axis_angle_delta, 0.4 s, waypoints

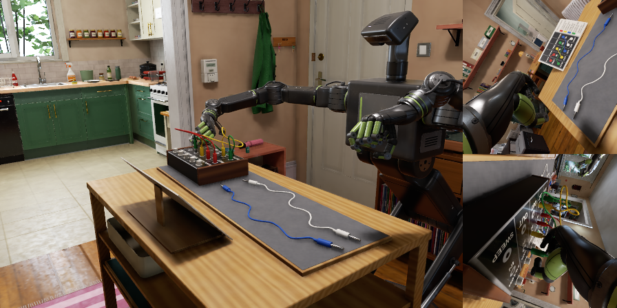R 572 -442 108, 87 9 -49, -9 100 3, 13, tips 18 27 106, 17 67 108, 6 43 74, -10 41 64, -22 40 58. L 456 270 202, 43 9 -90, -81 47 -34, 13, tips 17 -27 106, 17 -67 108, 6 -43 75, -10 -40 66, -22 -39 59. Base. Camera 1128 833 450, -47 -84 -27, -87 50 -3

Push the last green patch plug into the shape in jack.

right position: 0.3 0.1 0.0; rotation: -0.12 0.99 0.01 12.4; gripper: 0.6; thumb: 0.0 0.5 0.1; index: 0.1 -0.5 0.0; middle: 0.0 0.0 0.1; ring: 0.0 -0.1 0.2; little: 0.0 -0.1 0.1
left position: 0.0 0.0 0.0; rotation: -1.00 -0.02 -0.01 0.1; thumb: 0.0 0.0 0.0; index: 0.0 0.0 0.0; middle: 0.0 0.0 0.0; ring: 0.0 0.0 0.0; little: 0.0 0.0 0.0
base: 0.0 0.0 0.0
